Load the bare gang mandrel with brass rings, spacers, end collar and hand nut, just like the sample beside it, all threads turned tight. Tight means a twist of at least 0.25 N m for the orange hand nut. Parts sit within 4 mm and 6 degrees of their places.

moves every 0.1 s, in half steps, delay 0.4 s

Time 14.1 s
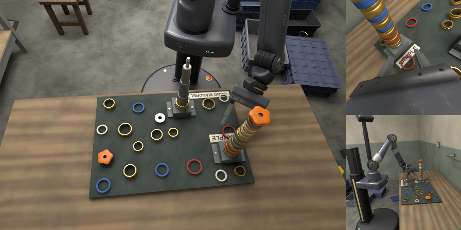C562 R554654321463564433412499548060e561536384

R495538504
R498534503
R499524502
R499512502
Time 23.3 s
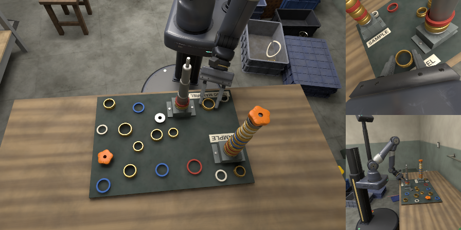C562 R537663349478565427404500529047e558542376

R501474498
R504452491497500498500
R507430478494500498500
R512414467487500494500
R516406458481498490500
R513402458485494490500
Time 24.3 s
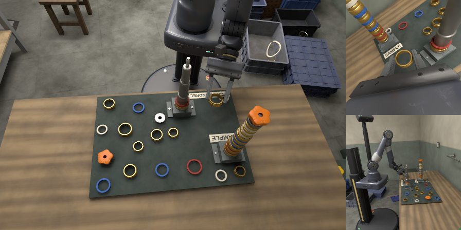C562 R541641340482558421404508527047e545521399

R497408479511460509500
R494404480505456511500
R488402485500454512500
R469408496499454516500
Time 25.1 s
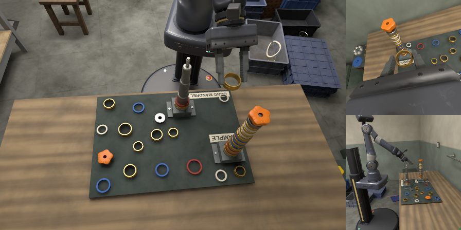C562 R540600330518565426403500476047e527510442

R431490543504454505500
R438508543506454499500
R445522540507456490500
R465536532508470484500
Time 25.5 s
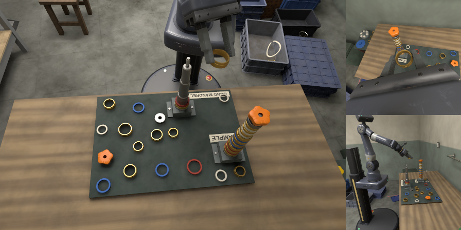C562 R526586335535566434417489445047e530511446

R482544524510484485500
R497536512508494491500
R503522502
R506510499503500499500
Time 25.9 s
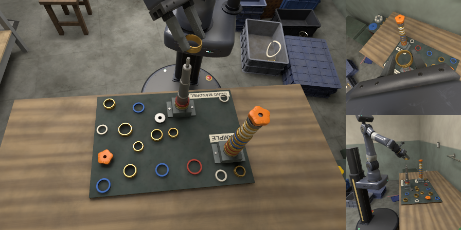C562 R514587344557565450439493421047e523510433

hold
hold
hold
hold
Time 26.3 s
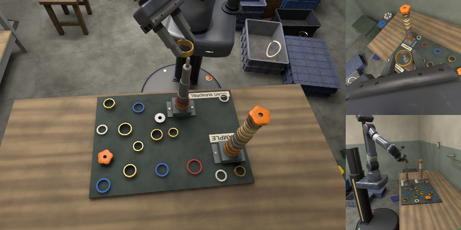C562 R513594346563564456443500418047e520511429

hold
R500500500
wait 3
R504520498
R506542494
R504564493
R502580497
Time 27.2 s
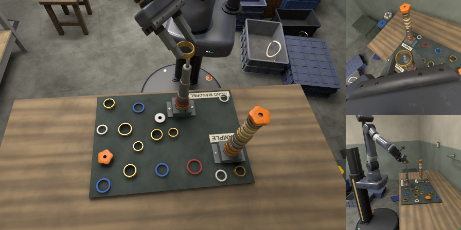C562 R513594346563564456443500418047e520511429

R503586499
R500586500
R499584502
R499584502
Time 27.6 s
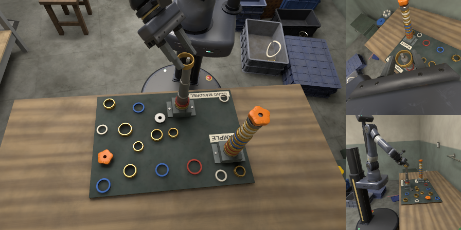C562 R514607345563564456442500418047e514513421

R499576502
R499564502
R499550502
R499542502
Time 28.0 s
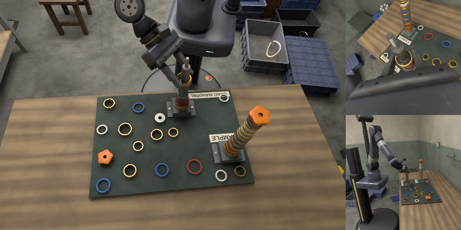C562 R514626344563564456442500418047e505518409

R498538503500498500500
R496538502
R496538502
R494542501
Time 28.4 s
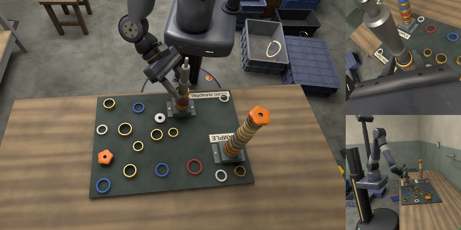C562 R515638344563564456442500418047e499524400

R494524501
R493510503501500503514
R494510501
hold
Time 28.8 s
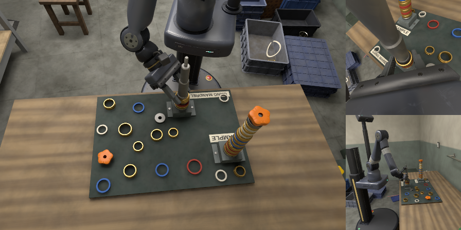C562 R515645344564563456443500418046e495528395

hold
hold
R501498503
hold
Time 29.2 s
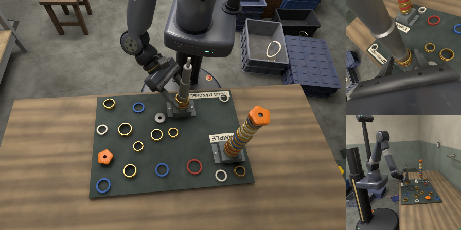C562 R514648345563564456443500418060e493530393

hold
hold
R492494504
R482488510
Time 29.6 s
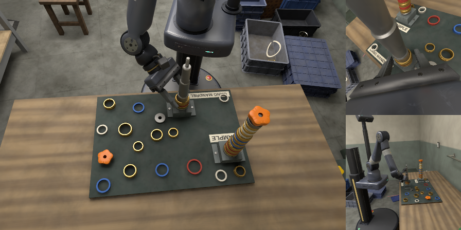C562 R514648345563564456443500418060e494530393

R461478515
R443468510
R433464485500498500500
R437470454500494500500
R466486428500494500500
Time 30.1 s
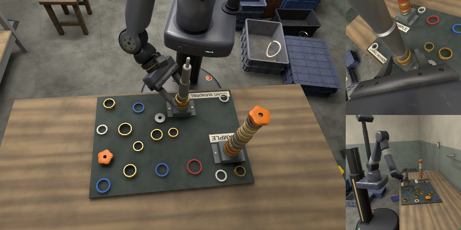C562 R511646346563564456443500418060e492528396

R500498409500494500500
R528506403500494500500
R540512409500494500500
R550516413498496499500
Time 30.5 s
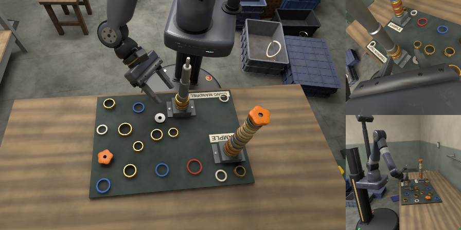C562 R499640342564564458445500417060e490528398

R558518416498496499500
R562518421499496502500
R565520423497496501500
R564526427498496499500
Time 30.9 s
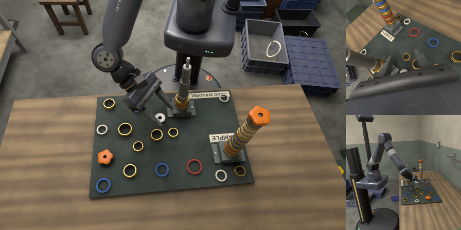C562 R503641322566565462449501414060e492535387

R561532432498496499500
R547532450
R535532468
R517524485500500500500
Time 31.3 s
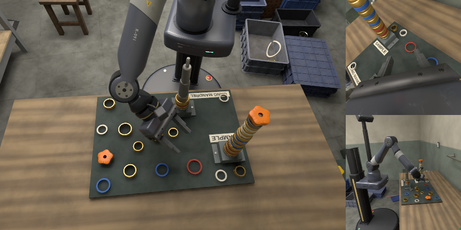C562 R517646302568564464453500412060e500545372

R506516494
hold
R501502503
hold
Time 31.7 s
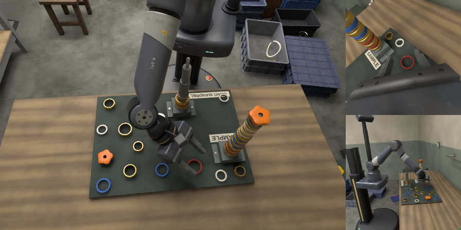C562 R527654292568564465455500411060e504552365

hold
hold
hold
hold
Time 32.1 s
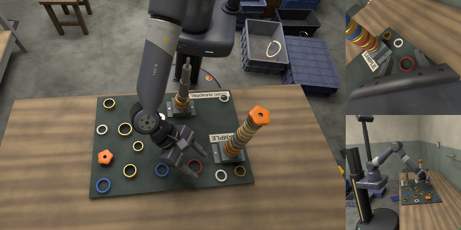C562 R527655292568564466455501411060e504553365

R501496503
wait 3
R494510506
R490524508
R491530506
R495528504
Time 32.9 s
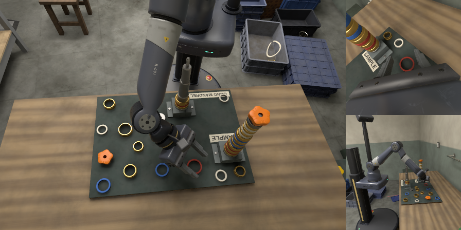C562 R527655292568564466455501411060e504553365

R498522503
R499512502
hold
hold
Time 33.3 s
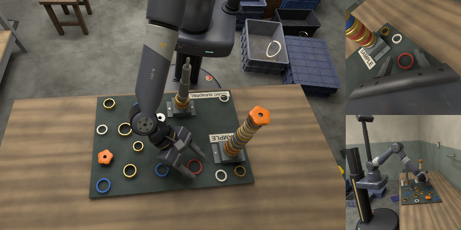C562 R525661292568564466455501411060e502557363

R501498503499500502475
hold
hold
hold
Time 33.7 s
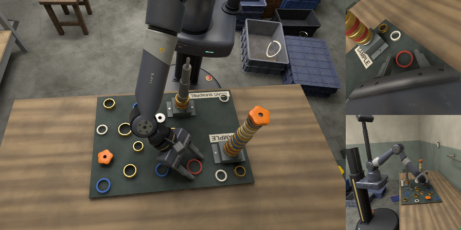C562 R525663292568564466455501411060e502558362

hold
hold
hold
hold
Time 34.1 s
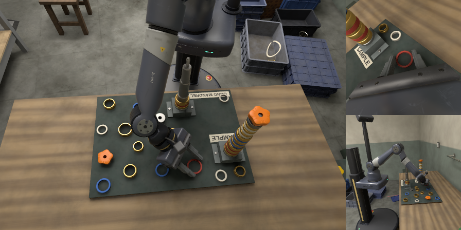C562 R525663293568565465455500411047e502558362

R499488502
R498474506
R493448514
R489426521
R484410532
R481404540501502498500
R479404543501504498500
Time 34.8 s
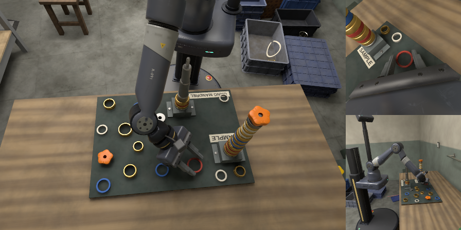C562 R525657294568565465454500411047e502553365

R478406545500504500500
R475406548500504500500
R476408551500504500500
R476410551500504500500
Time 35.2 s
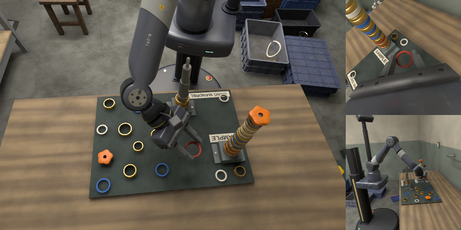C562 R521637301567564464453500412047e503538378

R475410553500506500500
R474412557501506498500
R475416560501504498500
R476422570500504500500
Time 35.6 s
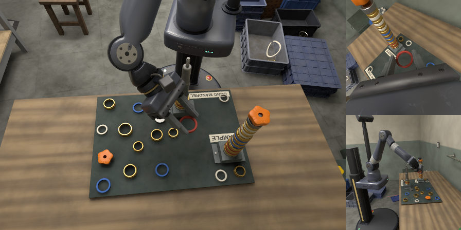C562 R515617312566564461450500414047e505525394

R480432578500506500500
R491452587500506500500
R503474590500504500500
R516500570
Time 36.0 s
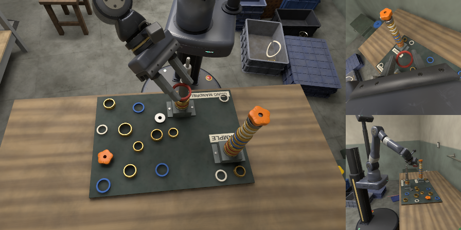C562 R510598325564564458446500416047e510516412

R525518545503500499500
R520522520
R511516505
R504508498
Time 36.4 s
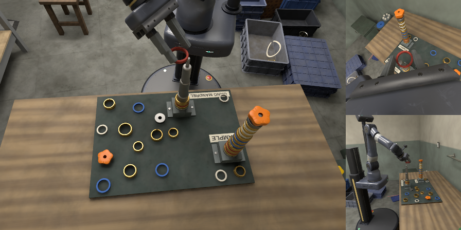C562 R509591342563564455443499418047e516512425

hold
hold
R499500502
hold
